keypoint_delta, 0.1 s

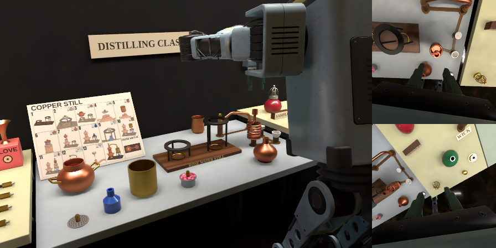R 610 131 1299, 0 100 -1, 99 0 13, 50. L 296 239 1201, 0 100 0, 96 0 29, 46. Base. Camera 1257, -1 31 95, 100 4 0

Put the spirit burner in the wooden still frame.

R500500500 L534532479500500502501500498 B500500500
